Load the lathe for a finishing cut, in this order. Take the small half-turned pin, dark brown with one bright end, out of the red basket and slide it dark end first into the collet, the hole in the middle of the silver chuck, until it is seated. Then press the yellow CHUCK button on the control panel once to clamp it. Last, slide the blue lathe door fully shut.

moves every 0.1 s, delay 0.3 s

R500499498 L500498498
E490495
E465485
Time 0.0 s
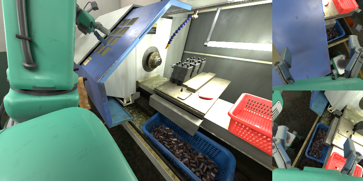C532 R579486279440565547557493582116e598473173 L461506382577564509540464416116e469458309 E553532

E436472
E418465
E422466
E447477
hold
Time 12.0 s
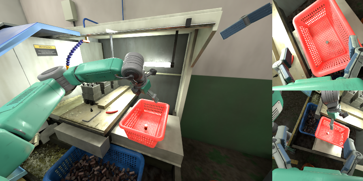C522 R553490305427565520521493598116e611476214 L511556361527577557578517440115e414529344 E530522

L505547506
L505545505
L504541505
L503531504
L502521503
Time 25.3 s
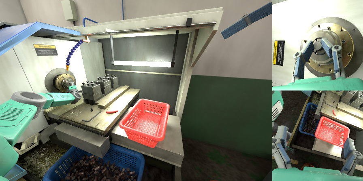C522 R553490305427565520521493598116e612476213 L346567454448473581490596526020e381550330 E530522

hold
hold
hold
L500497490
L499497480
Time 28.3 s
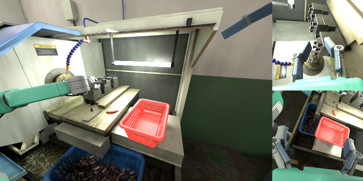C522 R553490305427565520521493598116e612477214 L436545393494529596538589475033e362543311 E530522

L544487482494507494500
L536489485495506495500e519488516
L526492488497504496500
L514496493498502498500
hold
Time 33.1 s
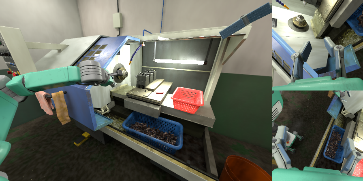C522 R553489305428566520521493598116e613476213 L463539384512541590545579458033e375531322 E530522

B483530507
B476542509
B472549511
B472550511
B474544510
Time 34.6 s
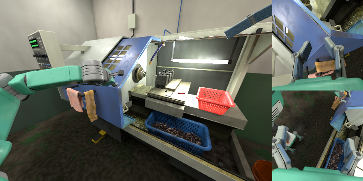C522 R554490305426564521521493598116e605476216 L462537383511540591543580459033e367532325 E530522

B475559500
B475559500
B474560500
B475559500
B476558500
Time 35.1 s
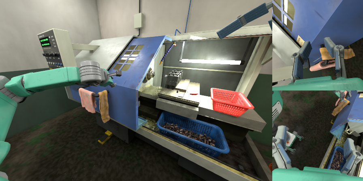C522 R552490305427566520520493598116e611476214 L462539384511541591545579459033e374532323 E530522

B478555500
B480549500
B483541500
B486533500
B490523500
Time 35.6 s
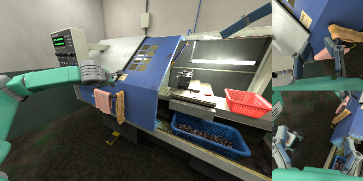C522 R553489305427566520521493598116e610476214 L463538383512541591545579459033e372531323 E530522

B495513500
hold
hold
hold
hold
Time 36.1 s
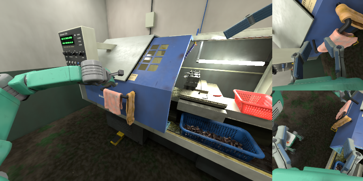C522 R555489304427566520521493598116e616477212 L465538383512541591545579459033e378530323 E530522

hold
hold
hold
hold
hold
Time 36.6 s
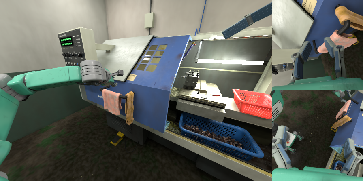C522 R553490305427565520521493598116e611476214 L463538383511541591544580459033e374531324 E530522

hold
R501499497 L492498502500500500468
R500499498 L480498506500500499500
L468497511500499498500
L459497515500499498500
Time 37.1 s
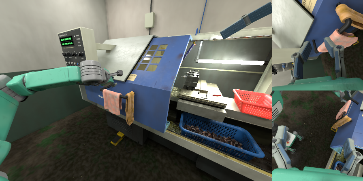C522 R553490305427565520521493598116e612476214 L461538384511541591545579459033e373532322 E530522

L454498517500499498500
L453498517500499498500
L452497518500499498500
L453496518500499498500
L452496518500499497500
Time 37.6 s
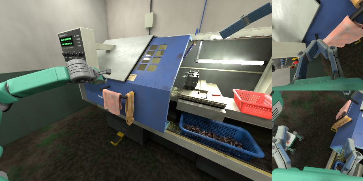C522 R553490305427565520521493598116e612476214 L440538392511541591548577459000e361542309 E530522

L452497518500499497500
L452497518500499498500
L453497517500499498500
L453497517500499498500
L453497518500498498500
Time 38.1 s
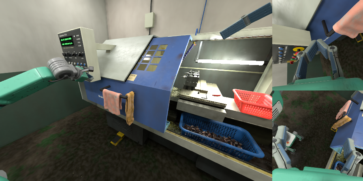C522 R553490305427565520521493598116e612476214 L416537402512541590552575459000e354550298 E530522

L453496518500498498500
L453496518500499498500
L454497521500499497500
L456497525
L461497530500499498500
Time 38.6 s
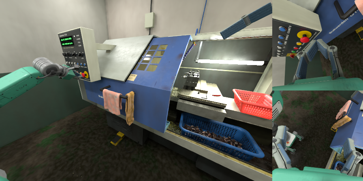C522 R553490305427565520521493598116e612476214 L390537412512541590556573460000e352553294 E530522

L467497535500498498500
L475497538500498498500
L482497537
L488497529500499499500
L494497519
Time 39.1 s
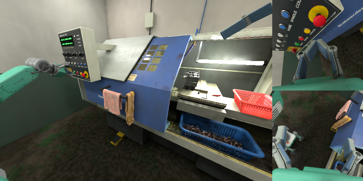C522 R553490305427565520521493598116e613476214 L367537431513541590560569460000e357547303 E530522

L498497508
L501497501
hold
hold
hold
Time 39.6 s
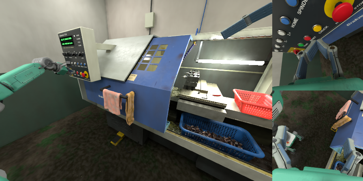C522 R553490305427565520521493598116e613476213 L363537440512541590561568460000e362541310 E530522

hold
L501502504
L502507511
L503511517
L504512521
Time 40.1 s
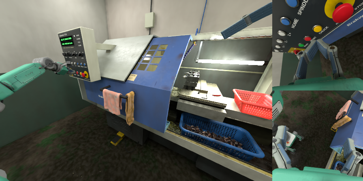C522 R553490305427565520521493598116e613476213 L363537442512541590561568461000e363540311 E530522

L506508519
L508503515
L507500509
L506498505
L505498503
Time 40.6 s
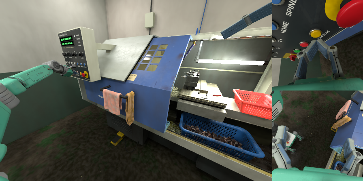C522 R553490305427565520521493598116e613476213 L365543453512541590561568460000e371536320 E530522

L505497502
L504497501
hold
L503497499501500499500
hold
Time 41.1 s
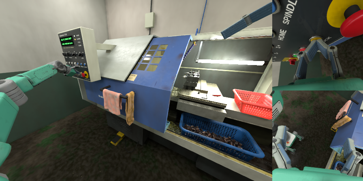C522 R553489305427565520521493598116e613476213 L367543455512541590561568460000e374535323 E530522

hold
L499497492500500500530
L495497482
L490498469
L487499458
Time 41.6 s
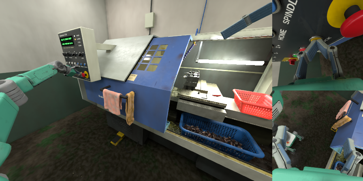C522 R553490305427565520521493598116e612476213 L366543453512541590562568461000e373536322 E530522

L496502452499499500500
L511505452497498500500
L529508461495498500500
L541511470494497500500
L547511476494496500500
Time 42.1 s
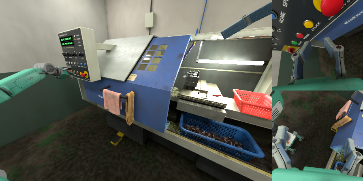C522 R553489305427565520520493598116e613476213 L366545432510543590563567461036e358547304 E530522

L548512479493496500500
L548512479493497500500
L548512480493497500500
L548512482494496500500
L549512485494496500500
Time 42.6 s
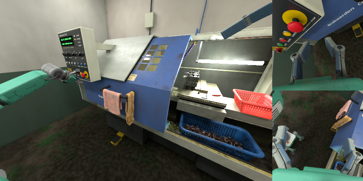C522 R553490305427565520520493598116e613477214 L388552422505552585565563458036e355550301 E530522

L549513493493496500500
L547513504493496500500
L542512519493496500500e531481538
L535510531494497500500
L527510536494497500500
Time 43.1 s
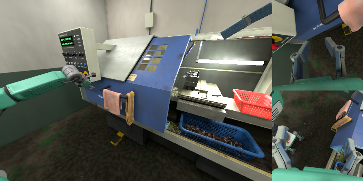C522 R553490305427565520521493598116e612476214 L416560419497562578569558456036e362542311 E530522

L518504537495497500500
L511502528496498500500
L507500518498498500500
L502498508
hold
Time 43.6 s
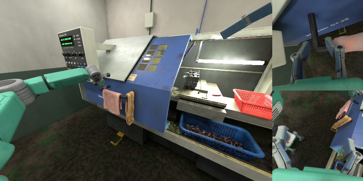C522 R553490305427565520521493598116e612476213 L427565437493570571571553454036e380535328 E530522

hold
hold
hold
L501497499
hold
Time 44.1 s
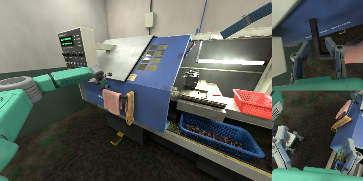C522 R553490305427565520521493598116e612476213 L427565439493570571572553455036e383534330 E530522

hold
L499502503
L498507508
L498512513
L498514515
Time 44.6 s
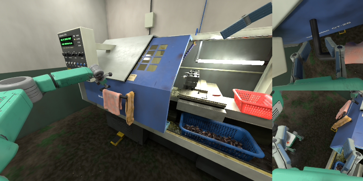C522 R553490305427565520521493598116e612476213 L427566440493570571572553455036e383534331 E530522

L498512514
L498509511
L499506507
L499504504
L500501502
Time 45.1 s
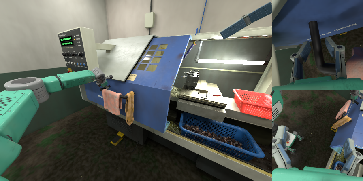C522 R553490305427565520521493598116e612476213 L426573447493570571572553455036e389535334 E530522

hold
hold
hold
hold
hold
L500497498
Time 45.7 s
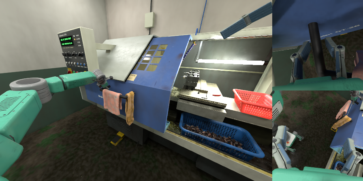C522 R553490305427565520521493598116e612476213 L425575449493570571572553455036e390536335 E530522

hold
hold
hold
L500497498500500500464
hold
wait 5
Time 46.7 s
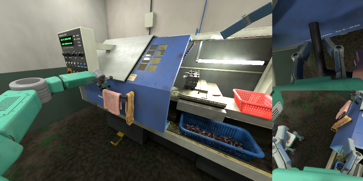C522 R553490305427565520521493598116e612476213 L425574449493570571572553455023e390536335 E530522

hold
L506498494
L514498489
L526498482
L538498473499502500500
L551498465498503499500
L559498459497503498500
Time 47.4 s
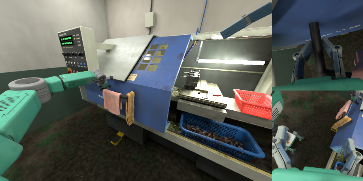C522 R553490305427566520520493598116e613476212 L428574447491569571573553457023e391535333 E530522

L563498457496503496500e511500506
L561498458495503495500e512500506
L558499461495503495500e515498507
L555499463495503494500e516497507
L553499464496502494500e518499508
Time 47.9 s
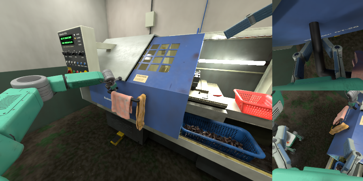C522 R554490304427565520520493598116e615477211 L453574431495572569575548455023e394533335 E530522

L553500464496502494500
L554500463496502494500
L556500462495503494500
L557500461495503494500
L558501460496503494500
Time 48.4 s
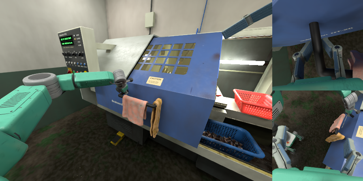C522 R553490304427566520520493598116e614476212 L480574414502576565579538452023e403531339 E530522

L558501460496502494500
L558501460495502494500e532501507
L557501461495503494500e533502506
L556502461495503494500e534502505
L556502462495502494500e536503504
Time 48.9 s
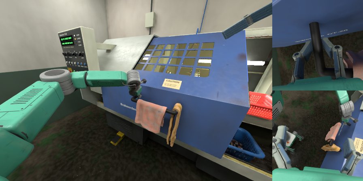C522 R554490304427565520521493598116e614476212 L506574398510579560582527450023e418528343 E530522

L556502462495502494500
L556502462495503494500
L556503461496503494500
L556503461496502494500
L556503461495502494500
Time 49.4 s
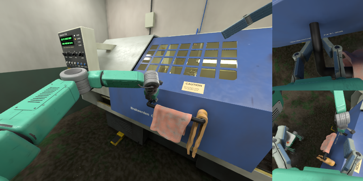C522 R553489305427566520520493598116e613476213 L529573383517581555584517449023e437527345 E530522

L556503461495502494500e541508494
L556504461495502494500e540509492
L556504461495503493500e541508490
L555504462495503494500e540509488
L552504463496502495500e540509486
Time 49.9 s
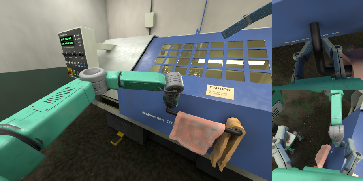C522 R553489305427566520521493598116e613476213 L558573365525582551585506448023e459527342 E530522

L548503466497502496500
L540503471
L532503477
L522503483
L515503488
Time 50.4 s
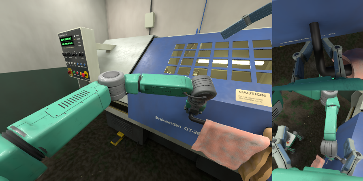C522 R553490305427565520521493598116e612476214 L579574352530583548585499447023e478529335 E530522

L511503490
L512503490
R503499498 L512503489
hold
hold
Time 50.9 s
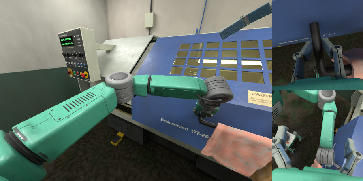C522 R552490305427566520520493598116e612476214 L584574349530583548585499448023e485529331 E530522

hold
L508503492499502499522
L505503494
L504503495
L503503496
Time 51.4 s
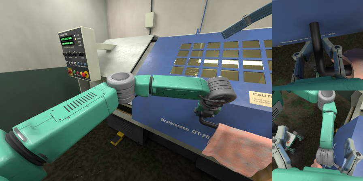C522 R553490305427565520521493598116e613476213 L584574349530583548586500448023e485529330 E530522

L502502497499502499500
L497498500
L493492498
L490485494
L488477487
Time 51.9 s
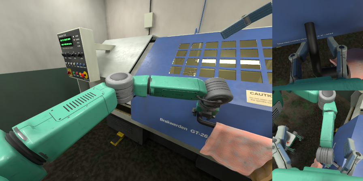C522 R553490305427565520521493598116e610476214 L583575349531583547585498447045e481529333 E530522

L486470482
L482465475
L479464470
L479470471
L481476474e493489499
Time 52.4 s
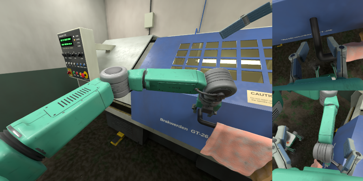C522 R552490305427565520521493598116e610476214 L576560339532583547584498446045e476522333 E530522

L485484480
L490489487
L495494494
hold
hold
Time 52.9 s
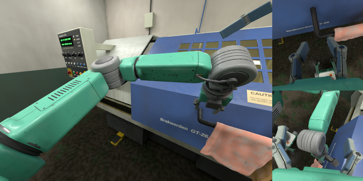C522 R553489305427565520521493598116e611476214 L569551329532583547584498446045e473514333 E530522

hold
hold
L498498499
L497499500
L496499500
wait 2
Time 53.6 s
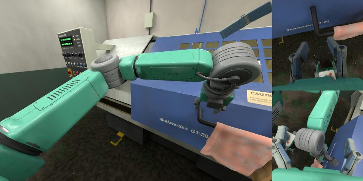C522 R553489305427565520521493598116e610476214 L568551328531583547584498446045e472514332 E530522

hold
hold
hold
hold
hold
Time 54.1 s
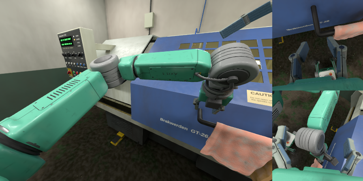C522 R553489305427565520521493598116e610476214 L568551328531583547584498446045e472514333 E530522

hold
hold
hold
hold
hold
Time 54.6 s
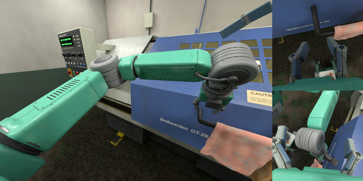C522 R552489305427565520521493598116e610476214 L568551328531583547584498446045e472514333 E530522

done
